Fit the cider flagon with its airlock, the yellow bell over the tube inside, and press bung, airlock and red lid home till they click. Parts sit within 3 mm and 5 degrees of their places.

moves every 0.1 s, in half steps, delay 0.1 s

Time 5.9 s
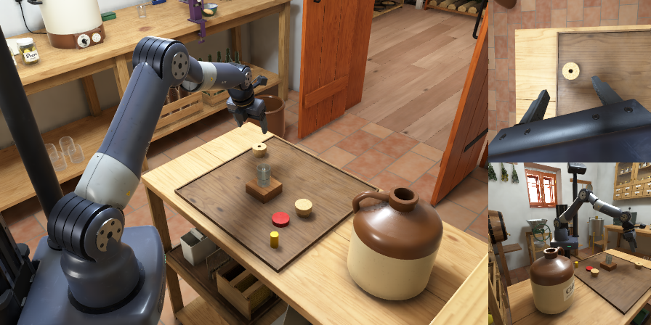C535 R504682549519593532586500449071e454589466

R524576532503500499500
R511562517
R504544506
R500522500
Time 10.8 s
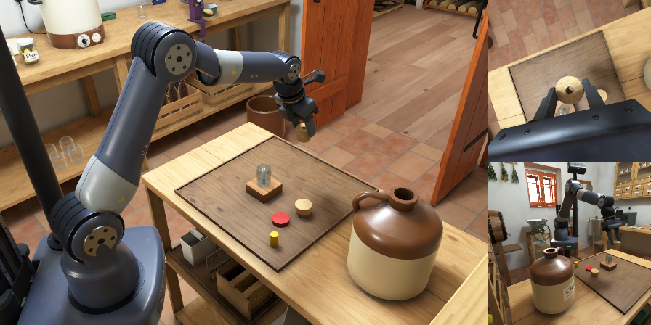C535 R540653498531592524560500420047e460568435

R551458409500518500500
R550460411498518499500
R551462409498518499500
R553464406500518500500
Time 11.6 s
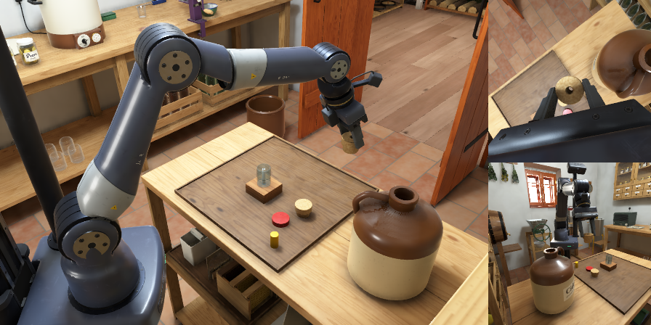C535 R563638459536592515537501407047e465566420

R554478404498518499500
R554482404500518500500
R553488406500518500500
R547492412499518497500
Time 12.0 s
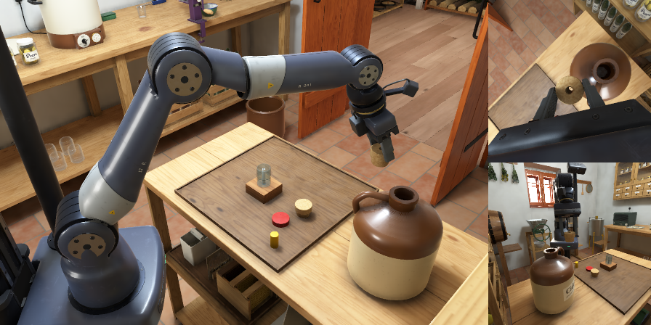C535 R575635439537592509524500403047e471569414

R542496423499516497500
R531498439500512500500
R522502457500508500500
R509500478
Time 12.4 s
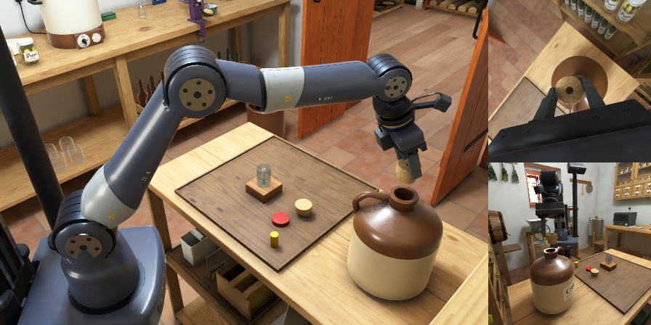C535 R582635425538592506515500401047e476573410

R502500492
hold
hold
R494506499
R487516498
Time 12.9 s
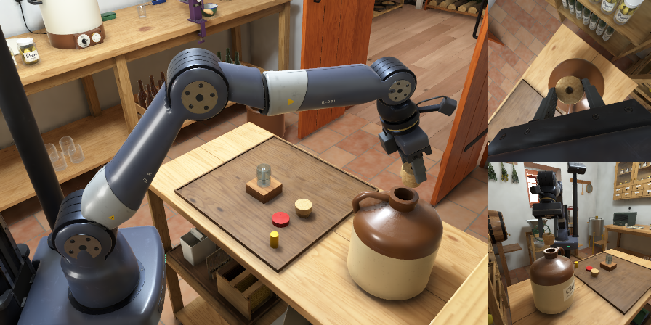C535 R583635425538592505514500401047e476573410

R487520498
R491522500
R494522499499502502500
R496522498
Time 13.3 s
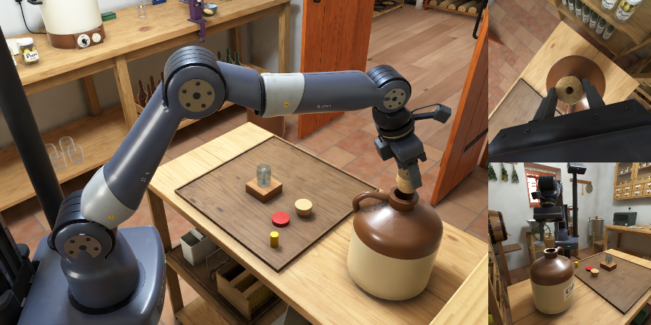C535 R581640425538592505514500401047e476572410

R496524498
R496522498
R498520499
R498520499
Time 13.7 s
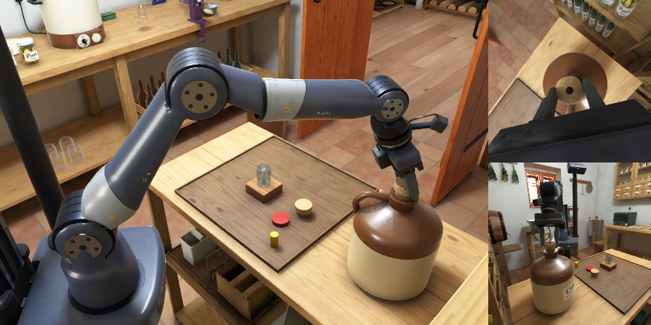C535 R581645424538592505514499401047e477573410

R498518499
R500516500
R501520498
R503526499
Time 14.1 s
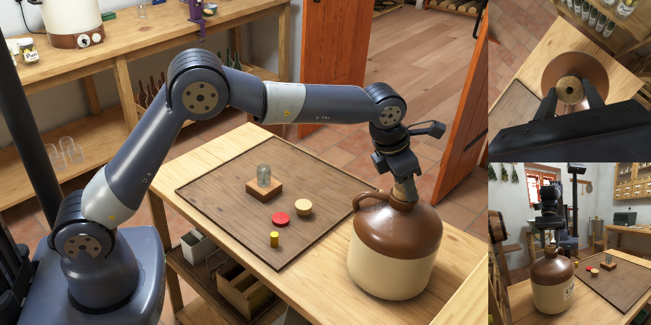C535 R581647424539592505514499401047e477573410

R503530499
R503530499499500502500
hold
hold
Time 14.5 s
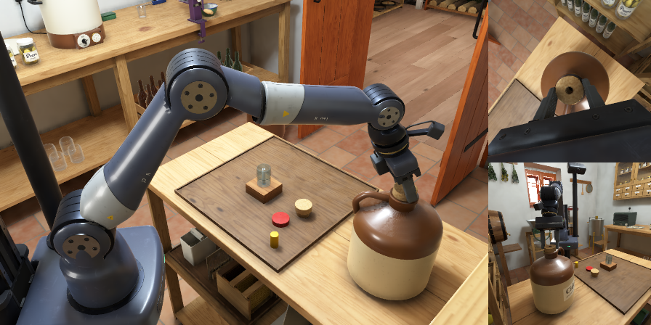C535 R581648424540592505514499401048e477573410

R503520499501500503500
R500510500500500500500
R498502499
R498498499
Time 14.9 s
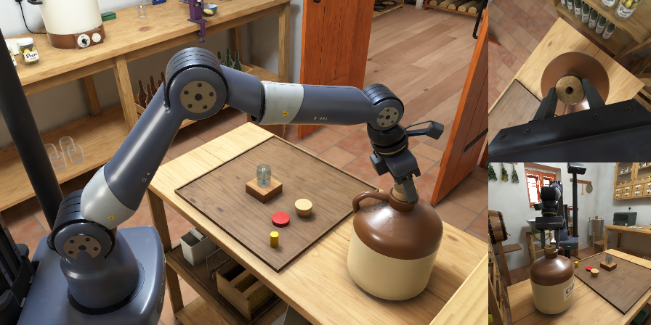C535 R581648424540592505514499401047e476573410

R498496499
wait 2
R498498499
R498500499500500500518
hold
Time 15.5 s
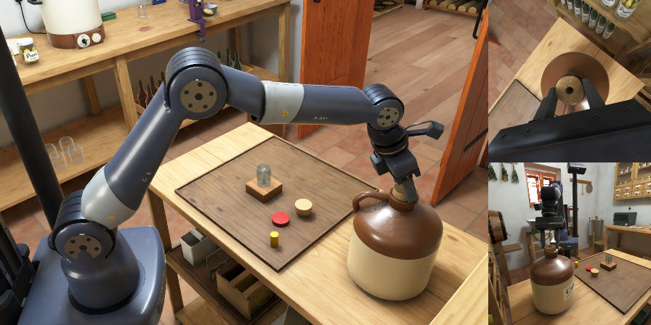C535 R581648425540592505514499401053e476573410

hold
hold
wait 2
R493482505500498500500
R483466516500496500500
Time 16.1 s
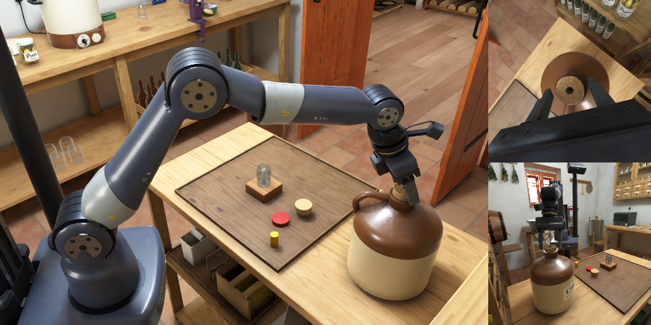C535 R581648425540592505514499401065e476572410

R464464535500492500500
R447474556499486502494
R436490568499482502500
R430504576501480503500
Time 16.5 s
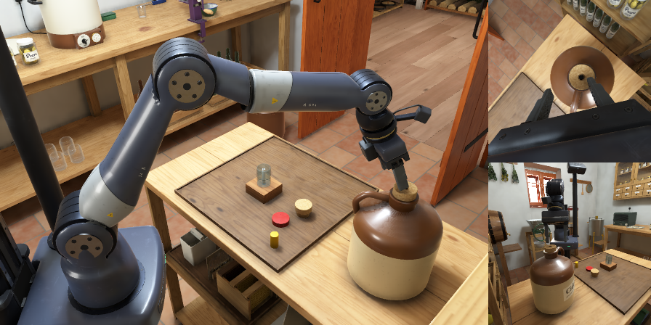C535 R572641434539592507522499402059e468567413

R428514580501480503500
R428520580499480502500
R428524575499480502500
R427526577501480503500
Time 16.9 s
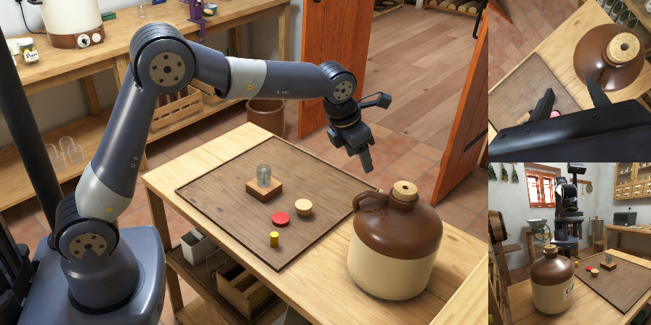C535 R557645451536592512536498407059e460563418

R430530576501480503500
R430534576499480502500
R431534575499480502500
R431536575501480503500
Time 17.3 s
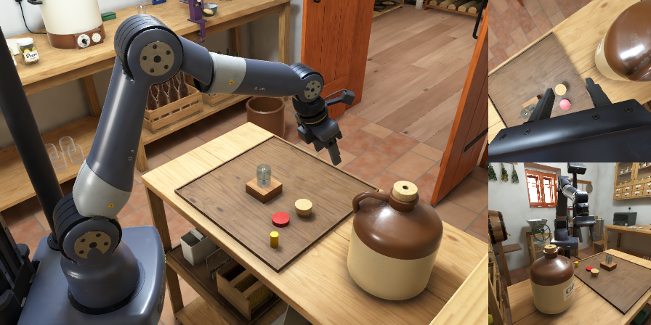C535 R542652468533593517549498413059e455561423

R432540571501482503500
R433542569499482502500
R432546571500482500500
R435546570502482501500
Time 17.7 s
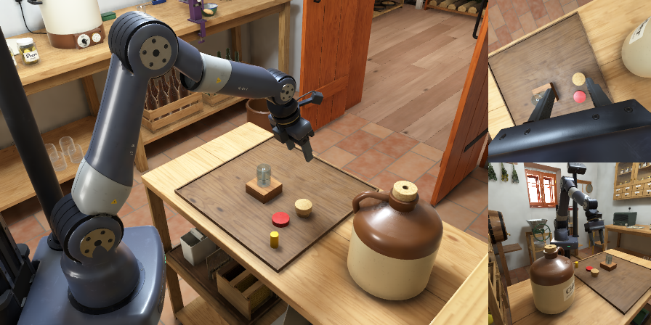C535 R528661484529593521561498421059e453562430

R437550567501482503500
R440554564501482503500
R447556556501484503500
R458552543500488500500
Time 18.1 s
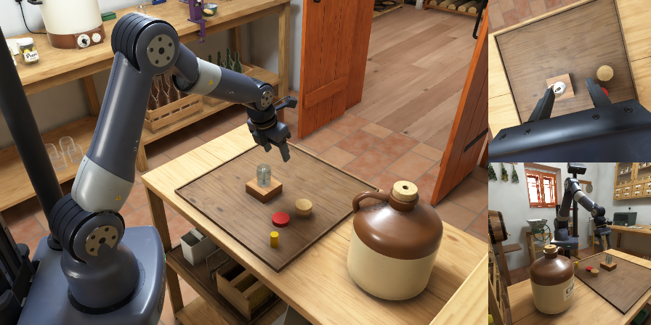C535 R515673499525594524571499429059e453566438

R472546528500492500500
R485536512
R494520504
hold
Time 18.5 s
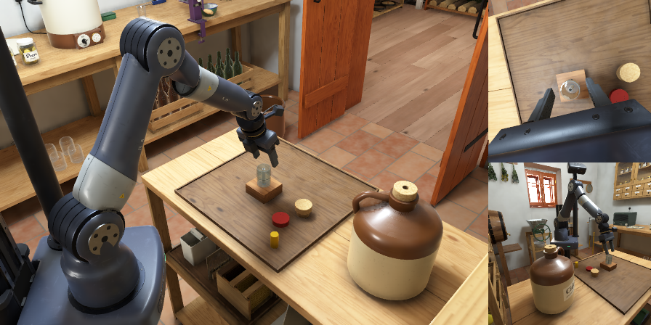C535 R509682504523594525574499433059e454570443

R498498499
hold
R499500497
R499512497
R497528496
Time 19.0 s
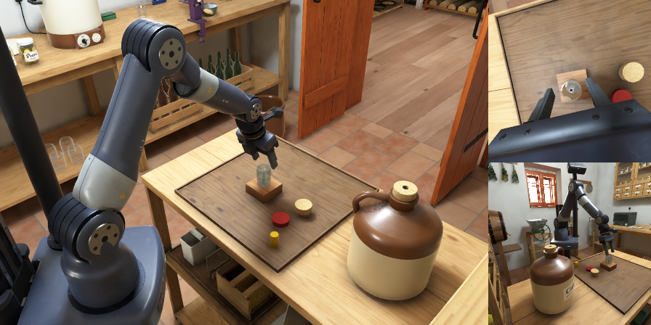C535 R509683505523594525574500433059e455570444

R496536498
R497538496
R497530496
R497524496
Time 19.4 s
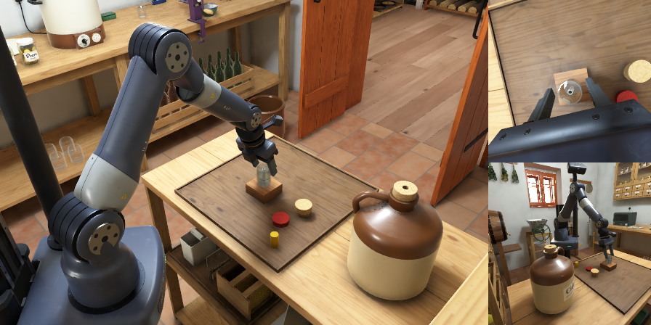C535 R509691504523594525574500433059e457574447

R498512499
hold
hold
R499498497500500500460
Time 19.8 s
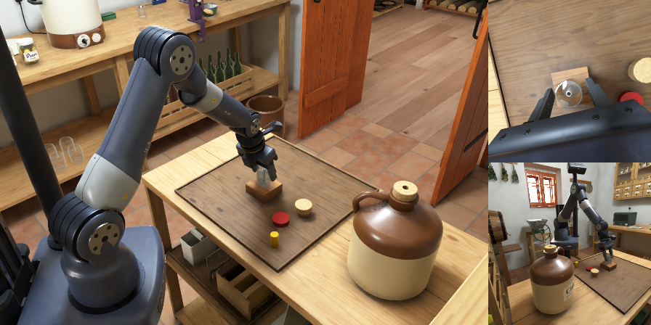C535 R509693504523594525574500433059e458574448

R499498497500500500460
R499498497500500500460
R498498499500500500460
R498498499500500500490
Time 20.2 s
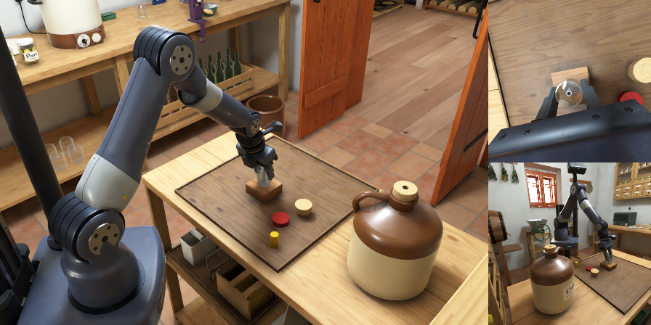C535 R509693504523594525574500433041e458574448

R499498497500500500490
R499498497502500501490
hold
hold
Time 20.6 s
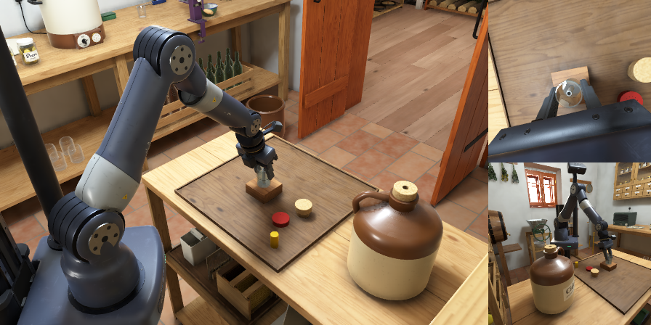C535 R509693504523594526574500433041e458574447

hold
hold
R500476500
R501452498
R504430493
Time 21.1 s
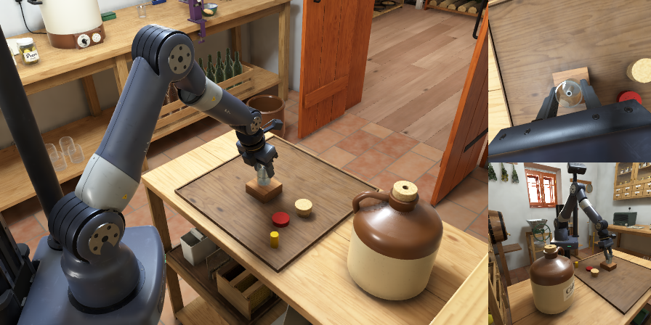C535 R509688504523594526574500433041e456572446

R510414485500502500500
R523404472500506500500
R535410457500510500500
R545414447500514500500
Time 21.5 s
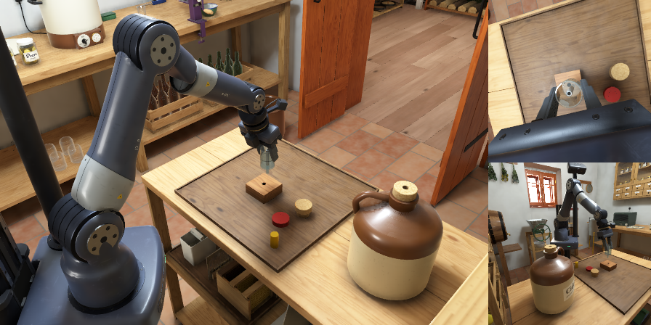C535 R514670499524594525571500430041e451564436

R552418441500514500500
R557424437500516500500
R558430435498516499500
R560434432498516499500
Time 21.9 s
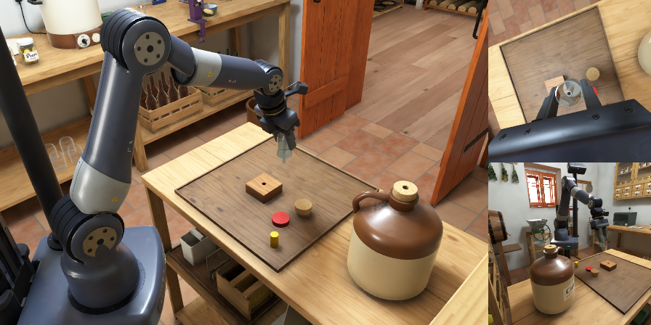C535 R526653486527594522563500422041e450560427

R561436428500518500500
R562442426500518500500
R565444425500518500500
R568448425500520500500
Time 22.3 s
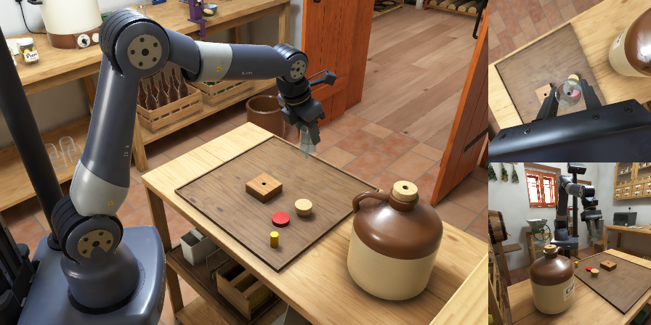C535 R539640470529594518552500415041e452559421

R566452424498520499500
R567454422498518499500
R570456421501520498500
R570462421501520498500
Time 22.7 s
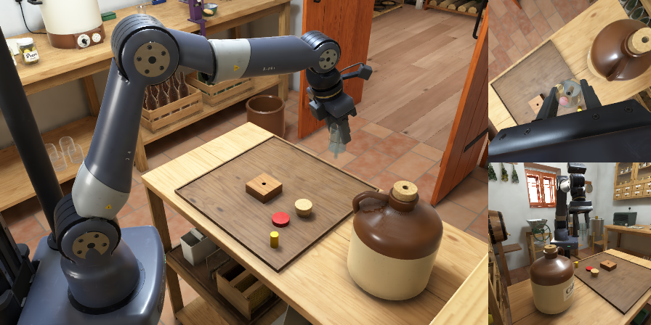C535 R554630454531594514539500408041e458561417

R570466421500520500500
R570472419498520499500
R570478419498520499500
R567484422500518500500
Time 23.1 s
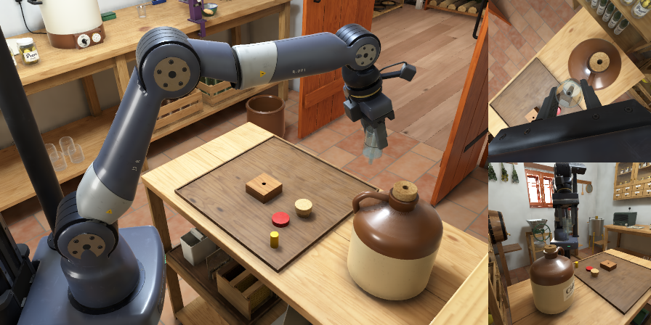C535 R570624437533594508525500403041e468567413

R559492429501516498500
R546500445499514497500
R531502462498510499500
R514500480500506500500
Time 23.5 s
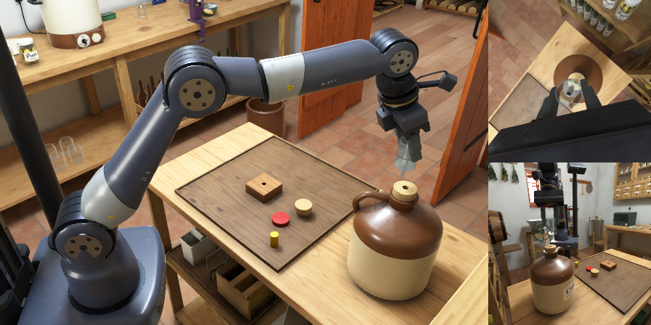C535 R580624425534594505515500401041e477573410

R504498493
hold
hold
R497512501498500499500
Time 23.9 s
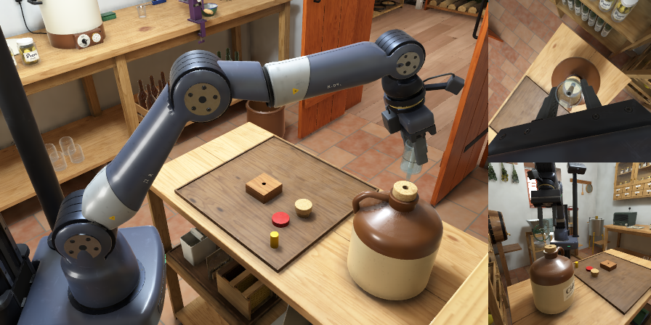C535 R581624424534594505514500401041e478574410

R497524501
R497528501
R496528498
R496530498
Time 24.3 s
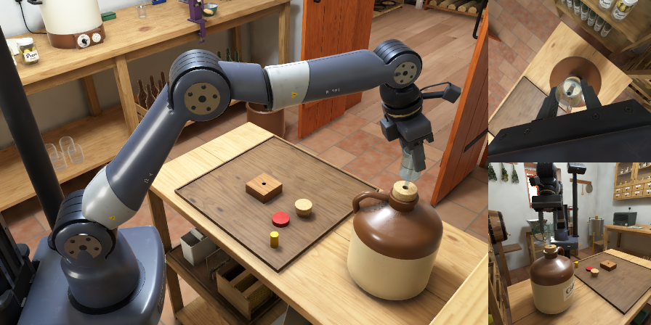C535 R581630425534594504514499401041e477574410

R498528499
R498524499
R496520498
R498518499
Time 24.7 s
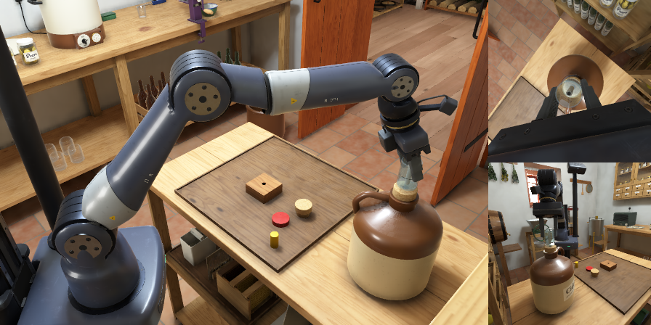C535 R581636425534594504514499401041e478574410

R498516499
R501520498
R501526498
R503530499
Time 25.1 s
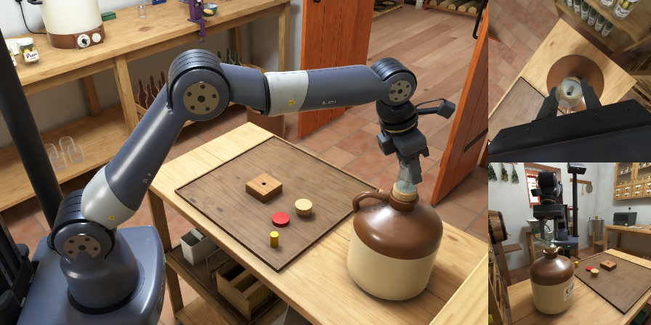C535 R581637424535594504514499401041e478574410

R503532499
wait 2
R501520498
R499510497500500500500
R498502499
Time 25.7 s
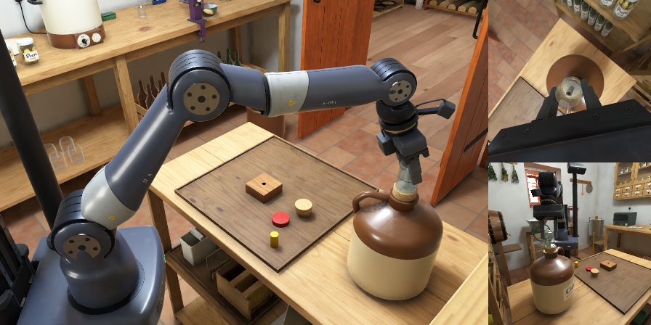C535 R581637424535594504514499401041e477574410

R498498499
R498496499
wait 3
R498498499
R498500499500500500519
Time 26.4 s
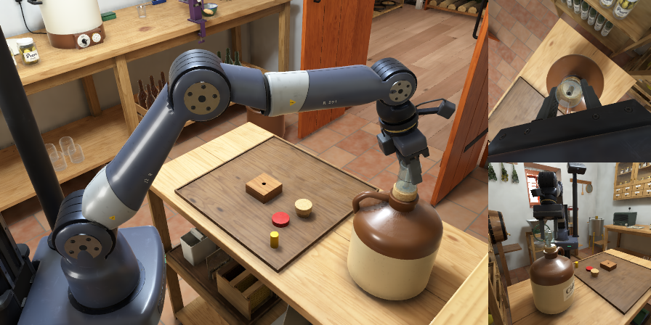C535 R581637425535594504514499401041e477574410

hold
hold
hold
hold
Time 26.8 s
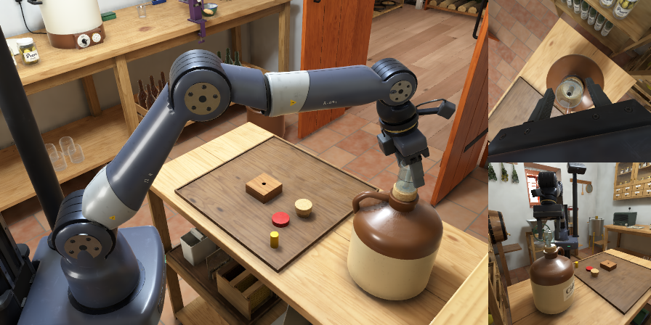C535 R581637425535594504514499401060e477574410

hold
R475496496500498500500
R453496496500494500500
R428498499500490500500
R413510507500490500480
R404522516501488503500
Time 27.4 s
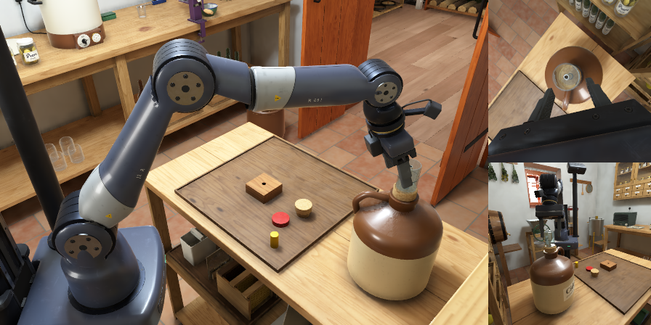C535 R570637425534594506519499402060e465564409

R402532524501488503500
R404542530499488502500
R405550532499488502500
R411556533501488503500
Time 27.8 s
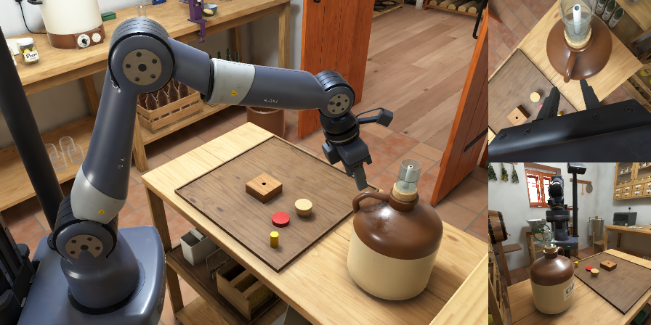C535 R550645430533594508528499404040e452558409

R414560537501488503500
R418566537501488503500
R424568535499488502500
R428572535499490502500
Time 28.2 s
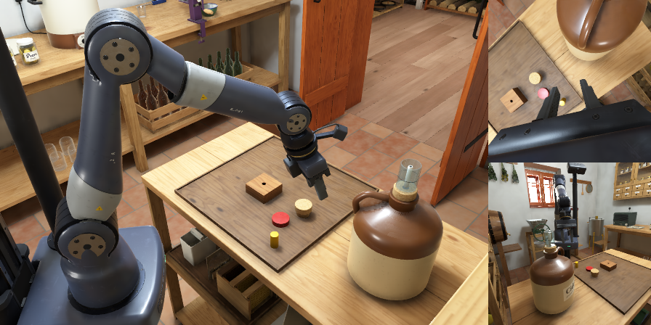C535 R532659438531594511536499407040e447556411

R432578537501490503500
R441582533501492503500
R447586529499492502500
R457582523499494502500
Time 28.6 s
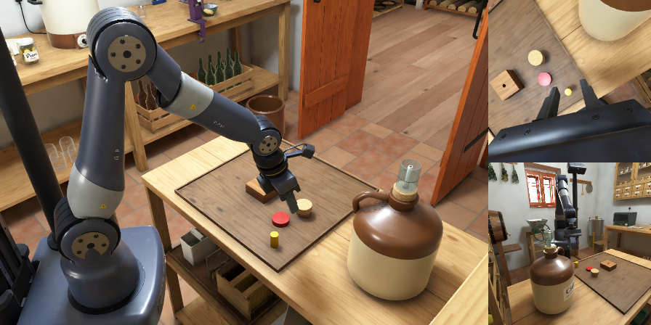C535 R518676446529595513543500410040e451558417

R467578517502496501500
R482560509502498501500
R491544504500498500500
R497524501
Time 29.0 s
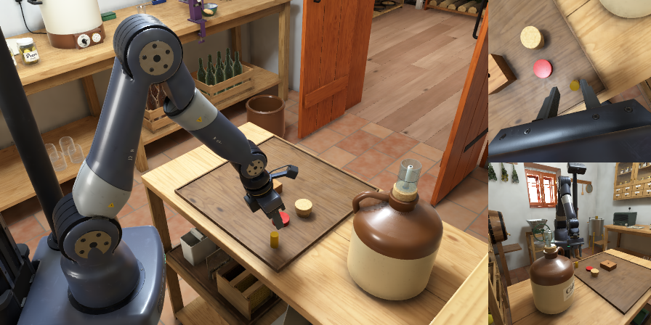C535 R512692450528595514545500411040e459563423

hold
hold
hold
hold
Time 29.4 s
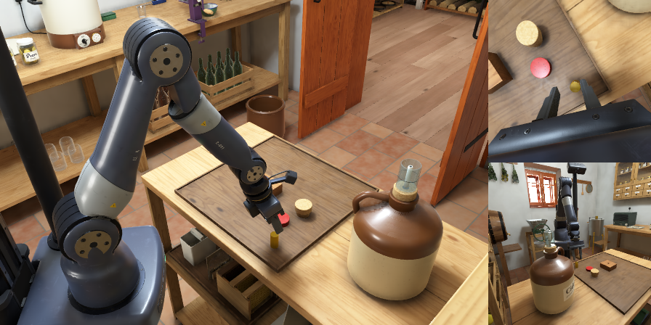C535 R512694450528595514546500411040e459564423

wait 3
R505512491
R507526486
R505530489
R500526496
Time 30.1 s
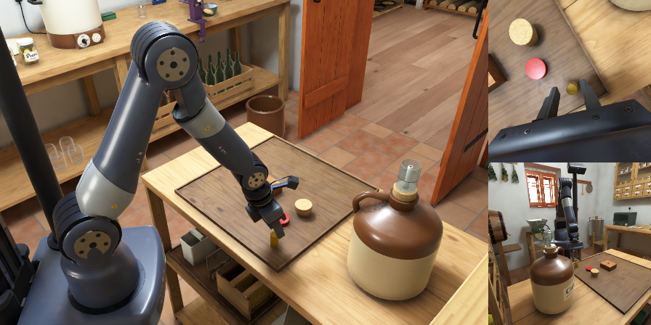C535 R513698448528595514546500411040e464566424

R499514497
R499504497
hold
R498500499500500500496
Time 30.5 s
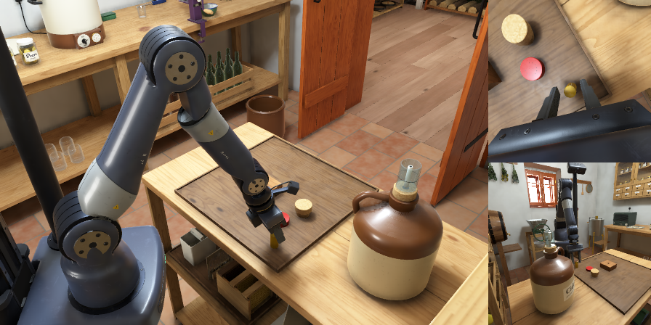C535 R513700448528595514546500411040e465568424

hold
R498498499500500500496
hold
R501498498500500500496
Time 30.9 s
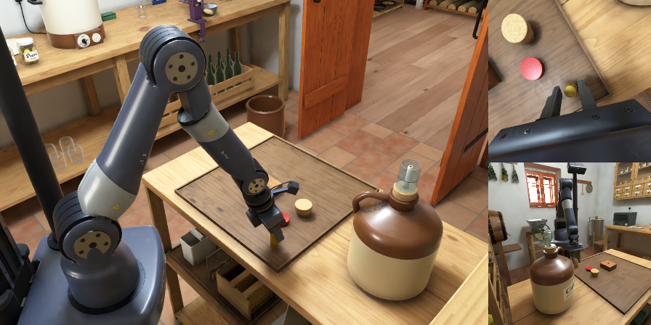C535 R513700448528595514546500411032e465568425

hold
R499500497500500500496
hold
R498498499500500500496
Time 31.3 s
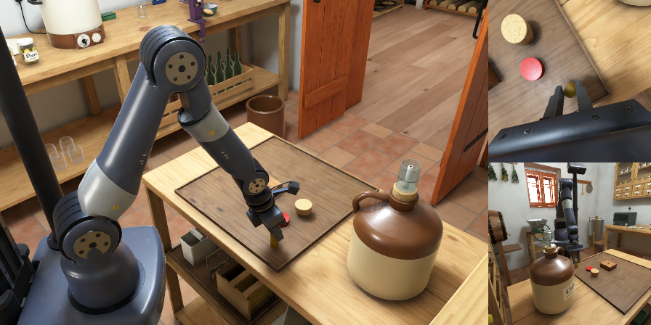C535 R513700448527595514546500411024e465568425

hold
R500498500500500500496
hold
R499500497500500500496
